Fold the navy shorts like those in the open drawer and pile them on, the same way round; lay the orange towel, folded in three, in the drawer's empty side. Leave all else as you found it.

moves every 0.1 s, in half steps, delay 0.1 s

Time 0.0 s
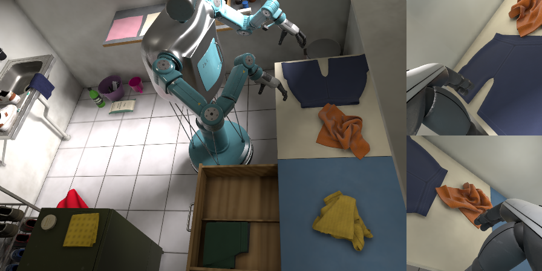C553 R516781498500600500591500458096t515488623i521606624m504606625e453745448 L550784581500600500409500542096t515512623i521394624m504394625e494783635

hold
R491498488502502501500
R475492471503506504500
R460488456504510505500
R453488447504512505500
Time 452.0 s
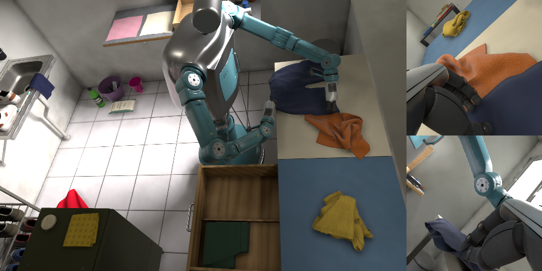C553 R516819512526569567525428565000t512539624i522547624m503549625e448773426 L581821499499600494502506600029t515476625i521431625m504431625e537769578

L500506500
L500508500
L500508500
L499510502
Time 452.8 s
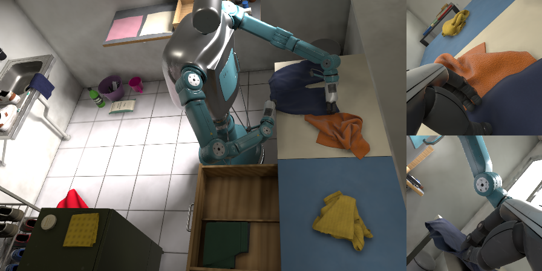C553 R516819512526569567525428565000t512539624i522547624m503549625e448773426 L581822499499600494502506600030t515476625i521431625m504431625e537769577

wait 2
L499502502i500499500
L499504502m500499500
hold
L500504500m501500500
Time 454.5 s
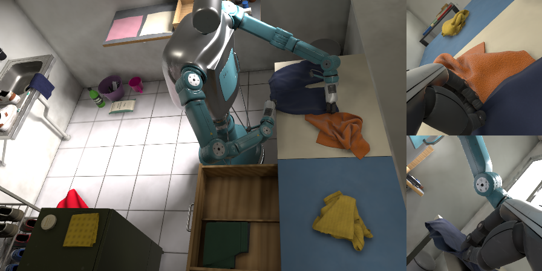C553 R516819512526569567525428565000t512539624i522547624m503549625e448773426 L581823498499600494502506600004t516460621i520443623m504438624e537769577

Lt499505502i501497502
hold
L500506500t500505502i500496502
Lm500497501
Lt500500501i500499500m500499501
L500506500t501493498i500503499m500501500
Lt502485495i500508497m500504499
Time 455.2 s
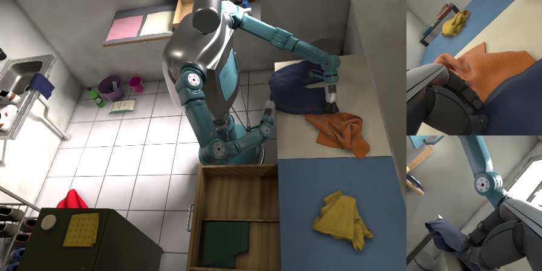C553 R516819512526569567525428565000t512539624i522547624m503549625e448773426 L581822498499600494502506600009t515464624i521441624m504438624e537769577

Lt502481492i499511496m500506498
L500504500
L500504500i499510496
L500506500m500502500
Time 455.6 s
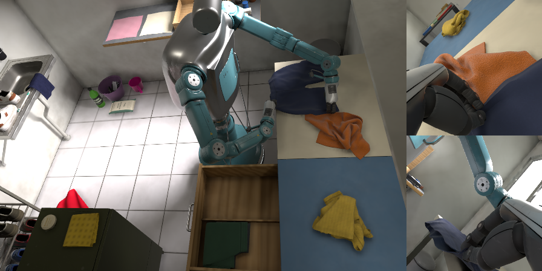C553 R516819512526569567525428565000t512539624i522547624m503549625e448773426 L581823498499600494502506600000t516457622i520443623m504443623e537769576

Lt502486494i500511496m500502500
L501506498
Lt502485494m500502499
Lm500502499
Li500511496
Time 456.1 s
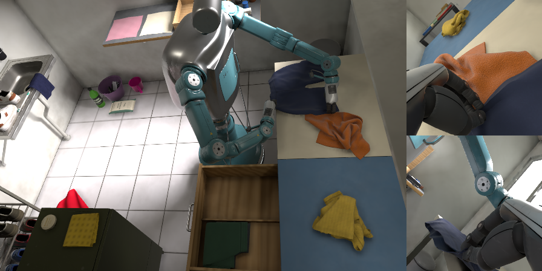C553 R516819512526569567525428565000t512539624i522547624m503549625e448773426 L581823498499600494502506600000t516457622i521444624m504444623e537769576

Li500512496
Lm500502500
hold
Lt501484493m500503499
hold
Li498512495
hold
L499506502
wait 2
R502494501497498501500 L500496504500500500500
R501490503495498502500 L501488507498500499500
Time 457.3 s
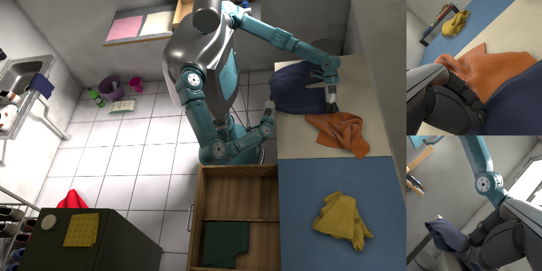C553 R516819512526569567525428565000t512539624i522547624m503549625e449772426 L581822498499600494502506600000t516458622i520444624m504445623e537769576

R499486506492498502500 L500480509496500498500
R500486509491498504500 L499474511496498500500
R500484509491498504500 L500470513496498500500
R501482510491498504500 L500468516496500500500
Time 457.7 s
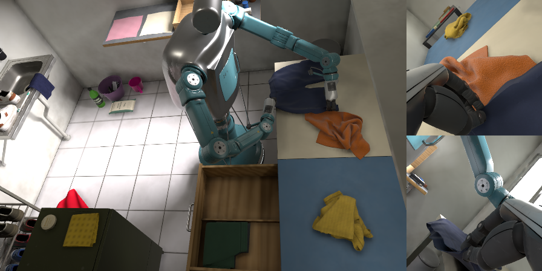C553 R516816513523573564525432569000t512540624i522547624m503549625e451769424 L581819499500600492502508600000t515458622i520444624m504445623e538770581

R501480512489496503500 L499466518496500500500
R501480514489496503500 L498464521495500502500
R500480516489496503500 L498464524493498501500
R499480518489496503500 L499464527493498501500
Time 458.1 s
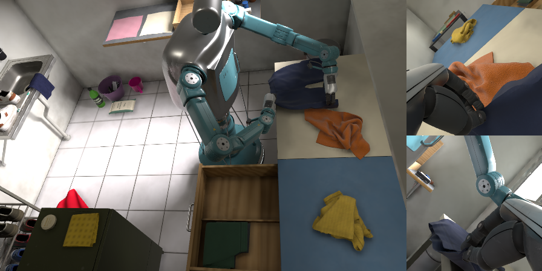C553 R516812516520579558526439575000t512540624i522547624m503549625e457760423 L581810504500599488501512599000t515458622i520444624m504445623e539771589

R501480519486498504500 L500464530495500502500
R501482519486498504500 L499466531495500502500
R499482522488496505500 L499466531493498501500
R499484522488496505500 L498468533494498499500
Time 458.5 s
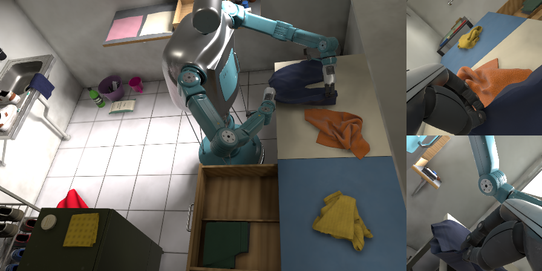C553 R516808519516585551526447580000t512540624i522547624m503549625e466751423 L581803510500599483500517599000t515458622i520444624m504445623e540772597

R501484523487496502500 L499470536496500500500
R500486521487498502500 L499474536495500502500
R500490513 L499484522
hold
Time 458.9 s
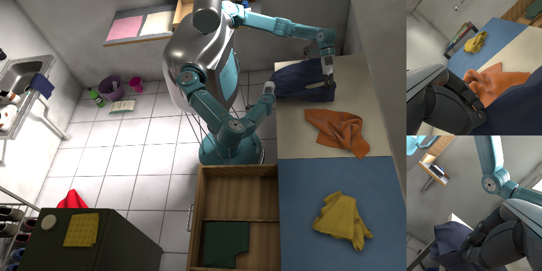C553 R516805524513589544525454585000t512540624i522547624m503549625e473743426 L580797516500598479499521598000t515457622i520444624m504445623e540772603

hold
hold
hold
hold
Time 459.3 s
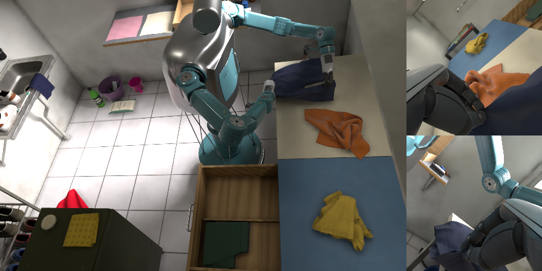C553 R516805524513589544526454585000t512540624i522547624m503549625e474741427 L580796517500598479499521598000t515457622i520444624m504445623e540772604

hold
hold
Re496506498
Re494516499
hold
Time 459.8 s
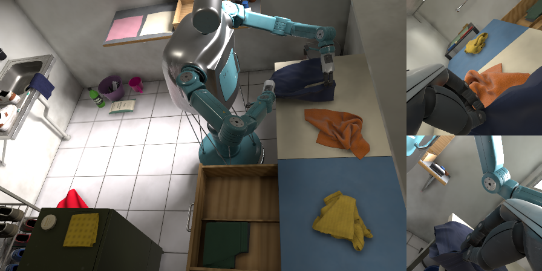C553 R516805524513589544526454585000t512540624i522547624m503549625e473743426 L580797517500598479499521598000t515457622i520444624m504445623e540772604

R500500500e490518497
Re487526495
Re486530497
Ri495474484e483534498
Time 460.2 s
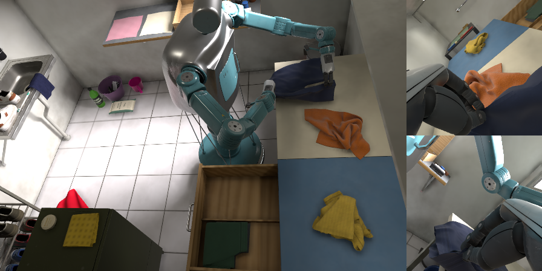C553 R516805524513589544526454585000t512540624i522547624m503549625e471746426 L580797517500598479499521598000t515457622i520444624m504445623e540772604

Re480538498
Re479542500
R500496509496498503500e500518504 L501492512498500499500
R500492521492498502500e530478512 L501478528494500499500
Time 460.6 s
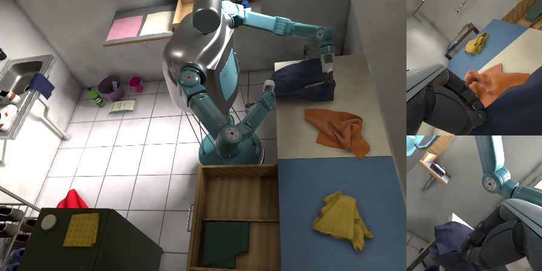C553 R516805524513589543526455585000t512540624i522547624m503549625e467754425 L580796517500598479499521598000t515457622i520444624m504445623e540772604

R501488528487496502500e549452519 L500474541494500499500
R499490527486496504500 L499478545493498501500
R499490527486498504500 L498482542493498501500
R499492527487498502500 L499484543
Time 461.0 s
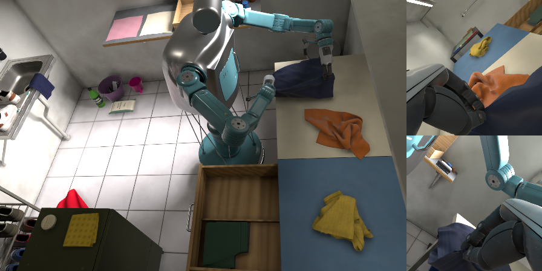C553 R515803530509593535525464590000t512540624i522547624m503549625e478744430 L580791526501596473498527596000t515457622i520444624m504445623e538772614

R496494532487496502500e531492526 L499486545496500500500
R499494531486496504500e515542522 L499488545493500501500
R500496530486496504500e504578522 L498492546493498501500
R501498528487498502500e498590529 L499494547494498499500
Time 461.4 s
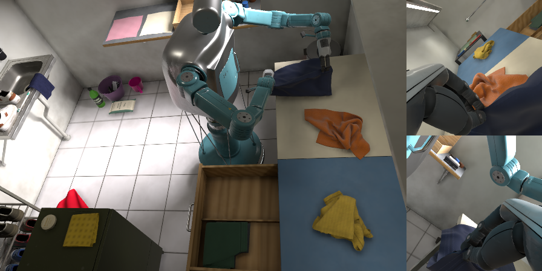C553 R515802536506596527523472593000t512540624i522547625m503549625e482745434 L580789535501595470498530595000t515457622i520444624m504445623e536772620

R501500528487498502500e501586537 L499498547496500500500
R503500529487498502500e503578545 L499500545495500502500
R500502530487498502500e506568551 L499502545493500501500
R500502530487498502500e508558552 L499504545494498499500
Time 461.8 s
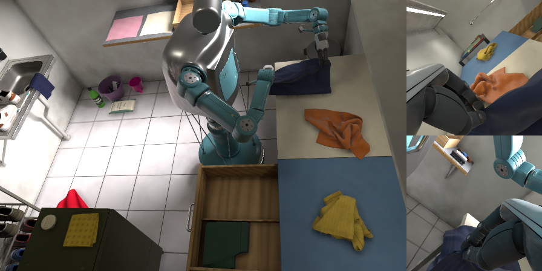C553 R515802542504598517522483596000t512540624i522547625m503550625e483767445 L580788546502594465497535594000t515457622i520444624m504445623e531773630

R500504530487498502500e510546553 L498508546496498500500e479498539
R500506530487496502500e510536553 L499510545495500502500e478496536
R500508530487496502500e511528551 L499512543493500501500
R498508529487498502500e512524550 L499516543494498499500
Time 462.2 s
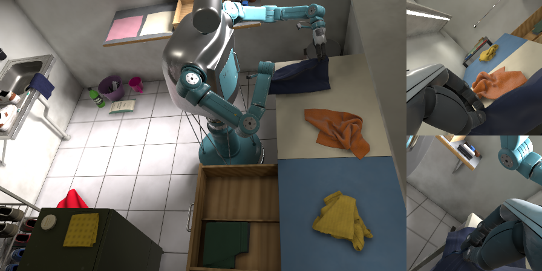C553 R515803547502600509520491598000t512540624i522547625m503550625e484774454 L579790554502592461497539592000t515457622i520444624m504445623e528773636

R499510527487498502500e513518548 L499518543496498500500t502484493
R501510528487496502500e513512548 L499518540495500502500
R500512525488496501500e512508545 L499520540493500501500
R500512525488498501500e511506542 L500524538494498499500
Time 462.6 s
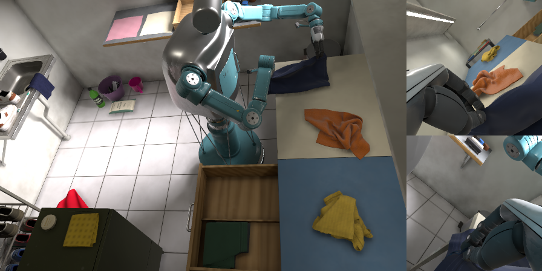C553 R515805553499600500518500598000t512540624i522547625m503550625e487778464 L579793563502590457496543590000t515457622i520444624m504445623e523774642

R500514525486498501500e512502541 L498526538496498500500
R498516524487498502500e512498541 L499528536496500500500
R499516522488498501500e512498536 L500530534494500499500
R500516521488496501500 L499532531494498499500
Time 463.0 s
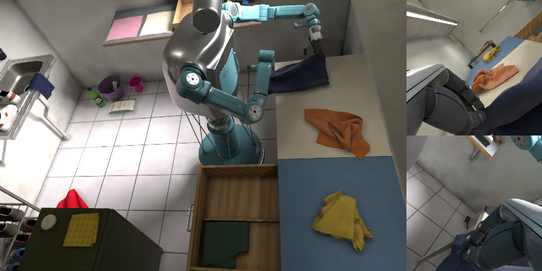C553 R515809558498599490516510598000t512540624i522547625m503550625e490778475 L579800571503588453495547588000t515457622i520444624m504445623e517776646

R500518521486496501500 L498534529496498500500
R499518518486498501500 L499534527495498502500
R499518518488498501500 L500534525493500501500
R500518516490496501500 L498536524496500500500
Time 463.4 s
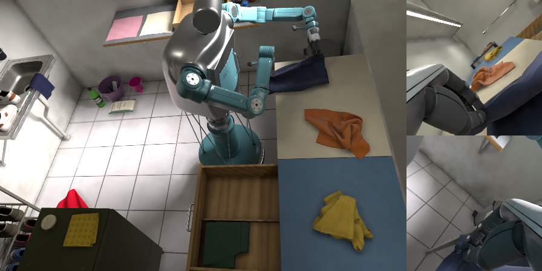C553 R515813562497598480514520597000t512540624i522547625m503550625e493777482 L579807577503586449494551586000t515457622i520444624m504445623e513779647

R499518515490496501500 L498534520496498500500
R498518512488498501500e508488523 L499532518496498500500
R500516509490498501500e509486521 L500530516496500498500
R501516507490498501500 L501528512496500498500
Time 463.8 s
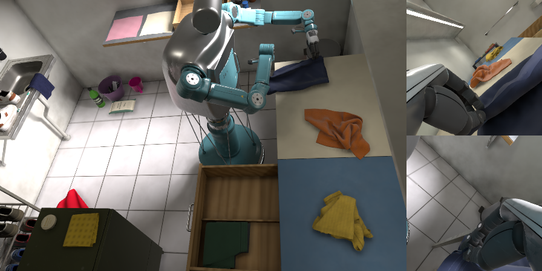C553 R515816564497596473512527596000t512541624i522547625m503550625e494775486 L579813581504584446494554584000t515457622i520444624m504445623e511781646

R501514507493498501500 L500526509496500500500
R501512507493498501500 L498522508
R500508504 L499514506
L499506502500498500500
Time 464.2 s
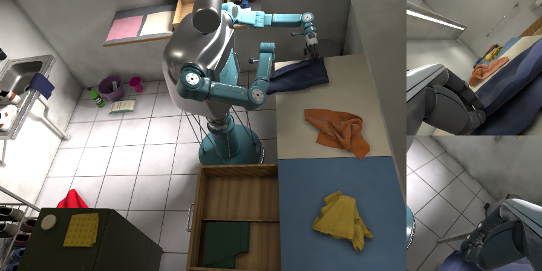C553 R515819565496595468510532594000t512541624i522547625m503550625e495774490 L578818583504583444494556583000t515457622i520444624m504445623e510783645

hold
hold
L501500510
L503500520
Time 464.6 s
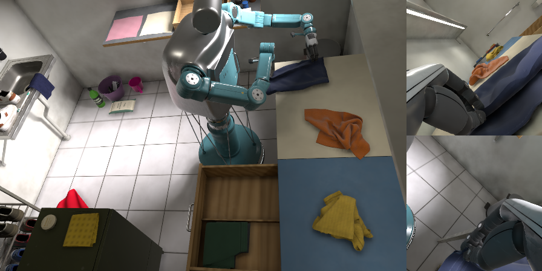C553 R515819565496595468510532594000t512541624i522547625m503550625e495774491 L578818583505583444494556583000t515457622i520444624m504445623e510784645

L502502522502502501500
L499502518504502502500
L500502513506500501500
L501500510506500501500
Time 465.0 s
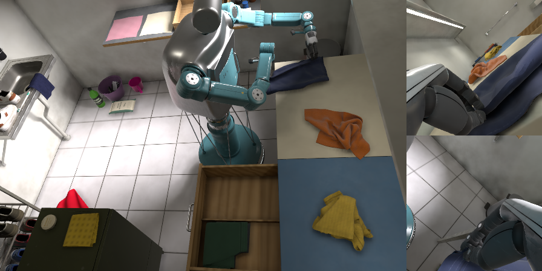C553 R515819565496595468510532594000t512541624i522547625m503550625e495774491 L579819587504584445494555584000t515457622i520444624m504445623e510783645

L502500505509500500500
L502500501511500501500t502486494i500512496m500501500
L499500497512500499500t502489496i500510497
L499500497513500500500t501490496i500509497m500500501
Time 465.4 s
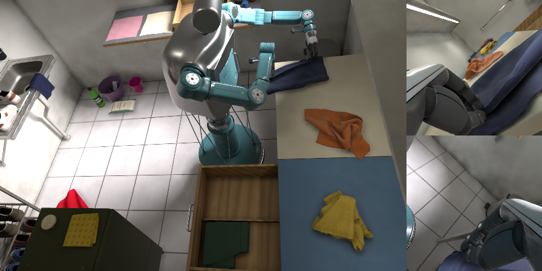C553 R515819565496595468510532594000t512541624i522547625m503550625e495774491 L579819588503587451493549587000t516458622i520444624m504445623e511781647

L499500497515502501500t501494498i500505498m500499501
L502498496518502501500t500502501i500499500m500497502
L502500496518502501500t499511502i500493501m500492502
L501500498517502502500t499509502i500495501m500496501
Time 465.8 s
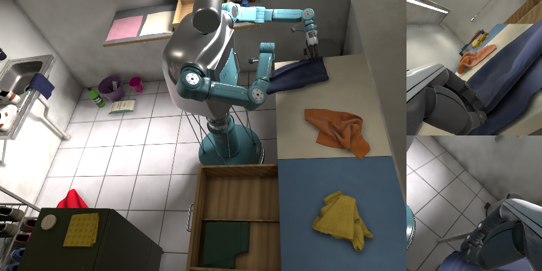C553 R515819565496595468510532594000t512541624i522547625m503550625e495774491 L579819588503593464494536593004t515461623i521442625m504441625e513778648

L499500497515502501500t500513501i501491501m500492500
L499500497513502500500t500504500i500498500m500499500
L499500497513502500500t500507500i500494500m500494500
L499500497513502500500t500501500i500499500m500499500e512484504
